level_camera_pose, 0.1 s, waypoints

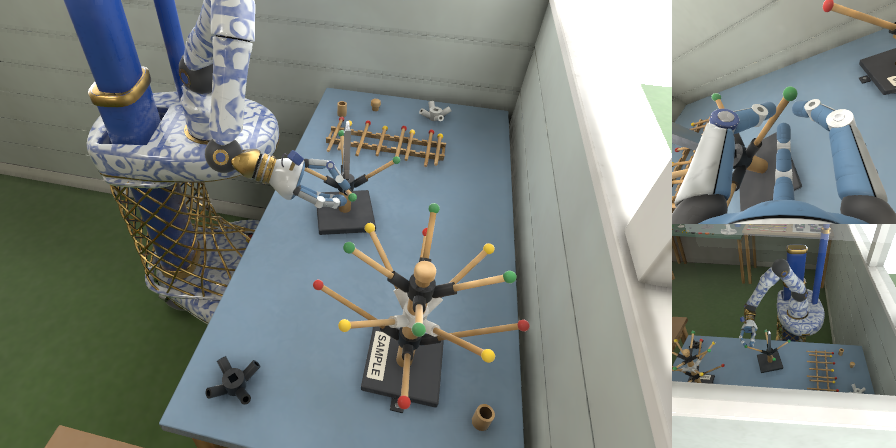R 16 648 729, 94 32 -11, -33 76 -56, 23, tips 0 -19 146, 17 10 147, -17 9 147. Base. Camera 819, 1 71 70, 100 -1 0
R504662432594532489467576444023t500500500i500500500m500500500 B500500500

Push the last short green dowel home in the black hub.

R504657424599516499486581442023 B500500499
